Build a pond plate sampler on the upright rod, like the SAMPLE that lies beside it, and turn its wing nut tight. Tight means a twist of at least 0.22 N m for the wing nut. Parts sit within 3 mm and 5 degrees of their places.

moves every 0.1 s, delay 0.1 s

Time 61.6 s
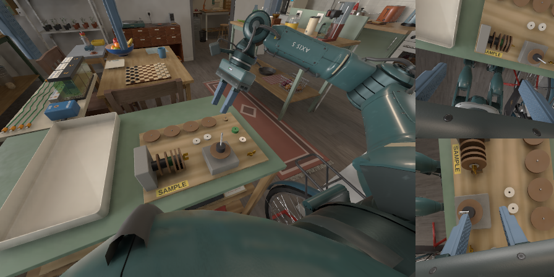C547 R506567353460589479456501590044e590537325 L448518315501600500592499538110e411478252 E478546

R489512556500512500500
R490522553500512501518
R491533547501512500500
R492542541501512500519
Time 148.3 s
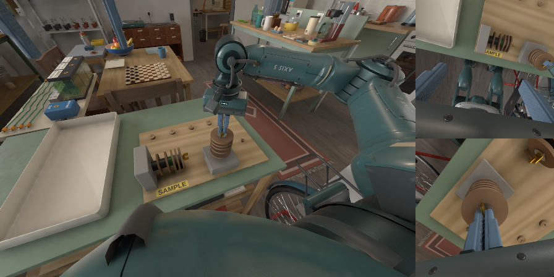C547 R510580335500600500405500530003e583536328 L448517315501600500592499538110e411478252 E478546

R500500500500559501500
R500500500500559501500
R500500500500558500500
R499500500500558501500
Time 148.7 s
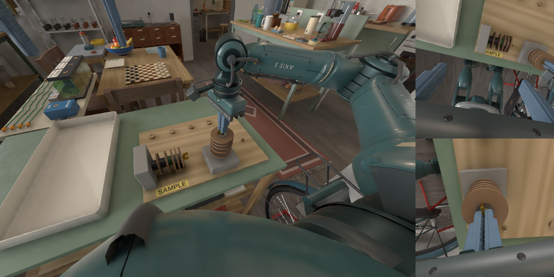C547 R510579335500600500459500591003e583534328 L448517315501600500592499538110e412477252 E478546

R500500500500558501500
R500500500500558501500e502496499
R500500500501559501500
R500500500501559501500
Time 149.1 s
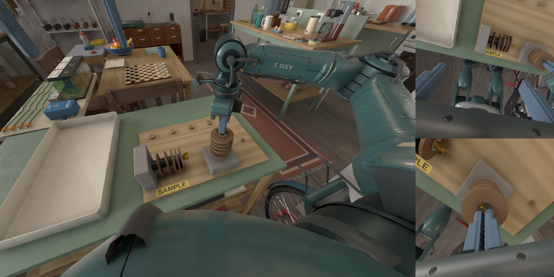C547 R510580335500600499539500592003e583534328 L448517315501600500592499538110e412478252 E478546

R499500500501558501500
R499500500501551501540
R500500500501512500540e502496499
R500500500500470500538
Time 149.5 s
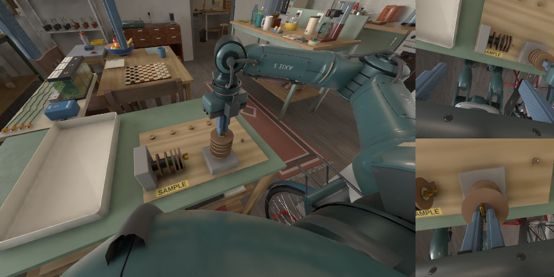C547 R509580335500600500589500545017e583533328 L448517315501600500592499538110e411478252 E478546

R500500500500447500500
R500500500500442500500
R500500500500441500500
R500500500500441500500
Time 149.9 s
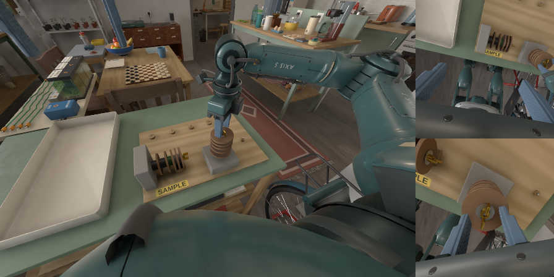C547 R509579335500600500540500592046e583533328 L448517315501600500592499538110e412478252 E478546

R500500500500442499500e501499500
R500500500500442499500
R500500500500442499500
R500501500499442500500
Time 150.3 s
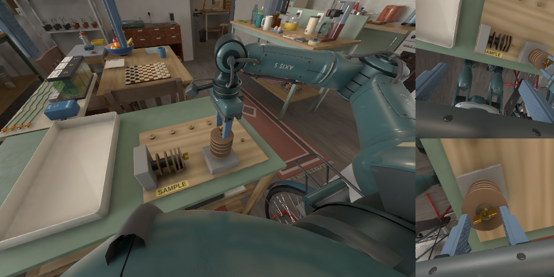C547 R510579335500600500449500586046e583534328 L448517315501600500592499538110e412478252 E478546

R500500500499441500500
R500499501500441500460
R500500500500442499460e501498500
R500500500500450499460
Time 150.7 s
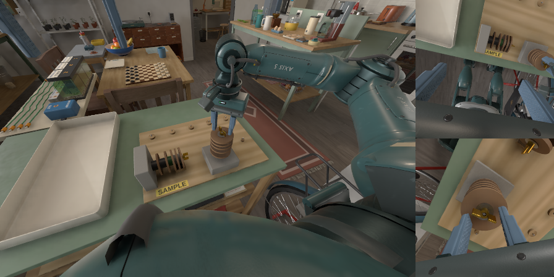C547 R510579335500600500402500520033e583535328 L448517315501600500592499538110e412478252 E478546

R500500500500488500467
R500500500500530500500
R500500500500553501500
R500500500500558500500
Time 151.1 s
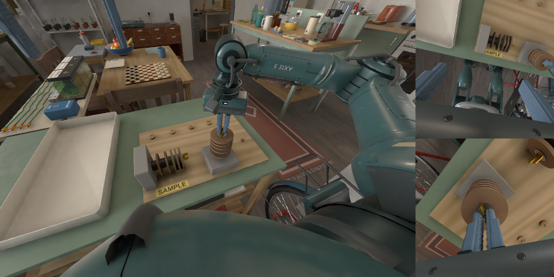C547 R510579335500600500405500530004e583535328 L448517315501600500592499538110e411478252 E478546

R500500500500559500500
R499500500500559500500
R499500500501559501500e502494499
R499500500501559501500
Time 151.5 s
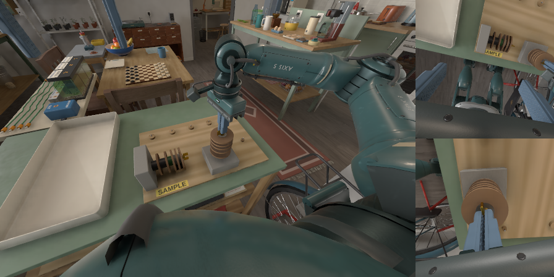C547 R510580335500600500468500595003e583535328 L448517315501600500592499538110e411478252 E478546

R499500500501559500500
R499500500500556501500
R500500500500483500500
hold
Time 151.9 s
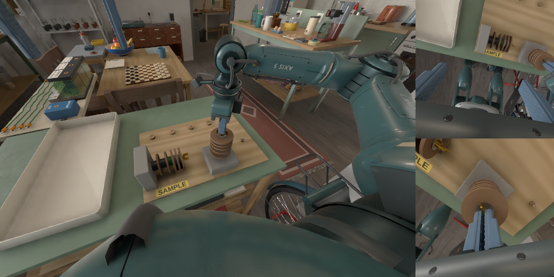C547 R510580335500600500531500595004e583534328 L448517315501600500592499538110e411478252 E478546

hold
hold
R500500500500500500500
R500500500500502500500
R500501500500506500500
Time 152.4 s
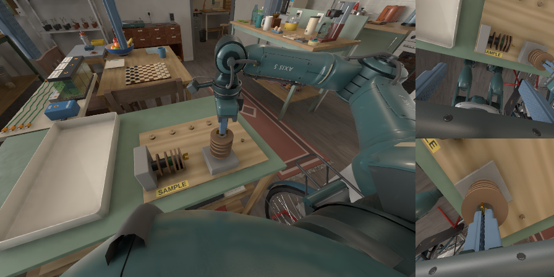C547 R510580335500600500495500600003e583535328 L448517315501600500592499538110e411478252 E478546

R500502500500510500500
R500503500500512500500
R500503500500512500500
R500504500500509500500
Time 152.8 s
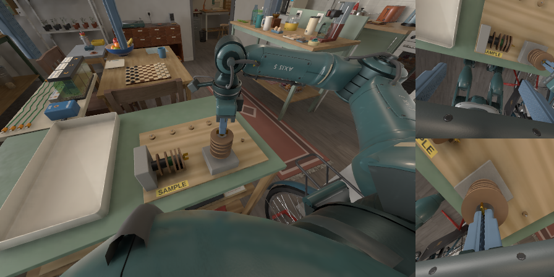C547 R510580335500600500505500600003e583535328 L448517315501600500592499538110e411478252 E478546

R500504500500506500500
R500504500500505500500
R500504500500505500500
R500504500500505500500
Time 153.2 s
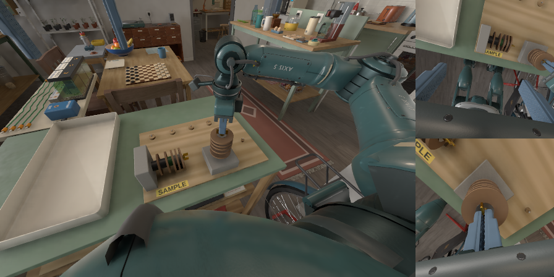C547 R510580335500600500514500599004e583535328 L448517315501600500592499538110e411478252 E478546

R500504500500505500500e502496499
R500504500500506500500e502496499
R500504500500506500500e500501500
R500504500500505500500e501502500
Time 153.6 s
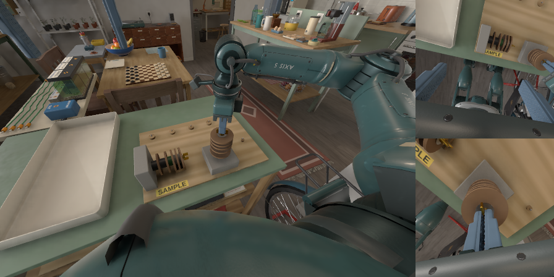C547 R510579335500600500519500598004e583533328 L448517315501600500592499538110e411478252 E478546

R500504500500505500500
R500504500500506500500
hold
R500503500499503500500
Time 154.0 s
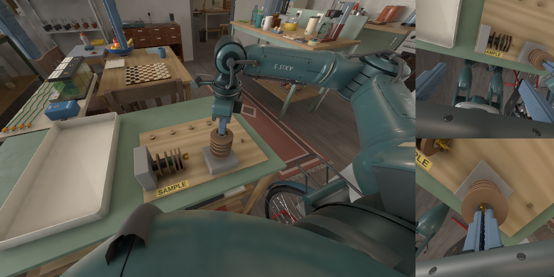C547 R510580335500600500525499597004e583534328 L448518315501600500592499538110e411478252 E478546

hold
R500504500500502500500
hold
hold
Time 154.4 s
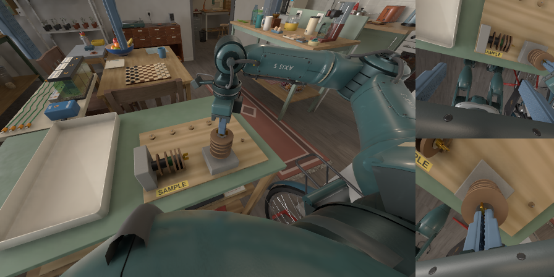C547 R510580335500600500526500597004e583534328 L448517315501600500592499538110e411478252 E478546

R500500500500500500500
hold
hold
hold
R500500500500501500527
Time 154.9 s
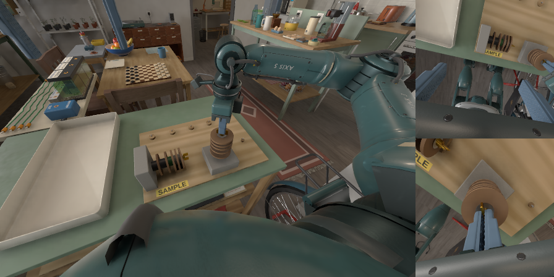C547 R510580335500600500525500597004e583534328 L448517315501600500592499538110e411478252 E478546

hold
hold
hold
hold
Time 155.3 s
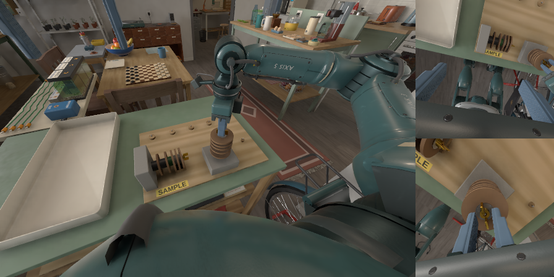C547 R510580335500600500526500597028e583534328 L448517315501600500592499538110e411478252 E478546

hold
R500499500
R500493500500501500500
R501484500500501500530
R506474500
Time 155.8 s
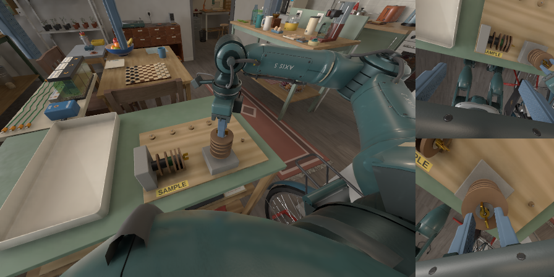C547 R510578335500600500527500596031e583532328 L448517315501600500592499538110e411478252 E478546

R512468500
R518469499
R520475499
R517481499
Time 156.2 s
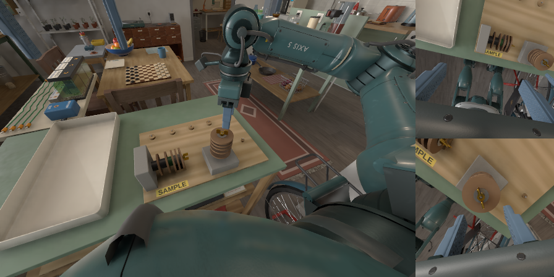C547 R514567335500600500527500596060e586529326 L448518315501600500592499538110e411478252 E478546

R511486500
R505493500
R502498500
hold
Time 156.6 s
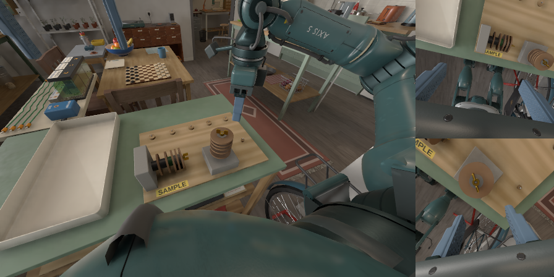C547 R519561335500600500527500596061e590527324 L448517315501600500592499538110e411478252 E478546

hold
hold
hold
hold
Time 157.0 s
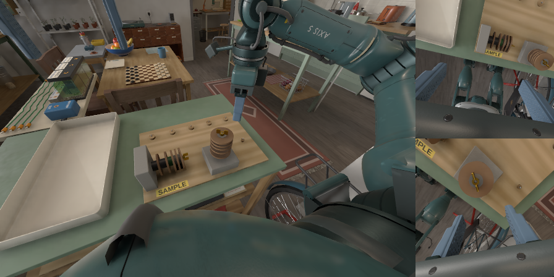C547 R519561335500600500527500596061e590527324 L448517315501600500592499538110e411478252 E478546

hold
hold
hold
hold
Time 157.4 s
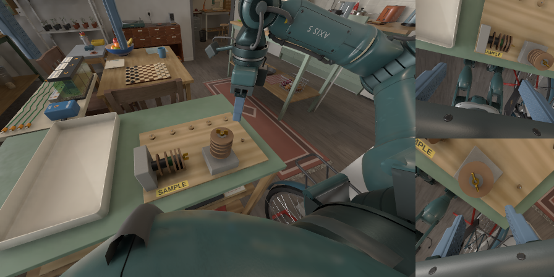C547 R519561335500600500527500596061e590527324 L448517315501600500592499538110e411478252 E478546

done
